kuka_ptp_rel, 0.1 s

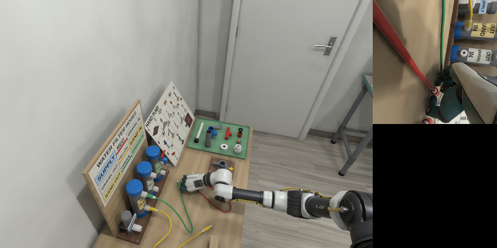R joints 4 32 80 27 -24 -57, 520 -510 2, 47 -61 -64, 79 61 0, 12, tips 17 28 106, 17 66 108, 6 43 74, -10 40 66, -21 39 60. Torso joints 341. Base. Camera 402 152 1001, 13 -73 -67, -98 -17 -1

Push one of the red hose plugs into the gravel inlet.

PTP_REL {A1 0.01, A2 0.01, A3 -0.03, A4 0.07, A5 0.01, A6 -0.04}
GRIP(7.3)
SET_index({index_x 0.5, index_y -1.7, index_z 0.1})
